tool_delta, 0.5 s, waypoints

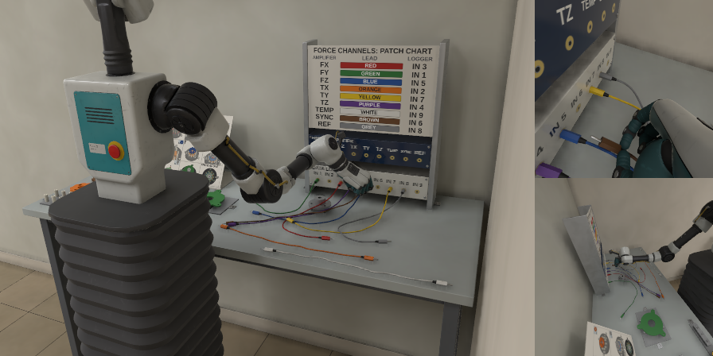R 287 666 1528, 12 91 39, 89 8 -46, 0, tips 17 37 106, 20 53 107, 6 45 63, -10 43 56, -22 42 51. Base. Camera 736, -2 36 93, 100 5 0

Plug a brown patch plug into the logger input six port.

R500500501500500500501t501507496i501494496m500499501r500500500l500500500 B499452499
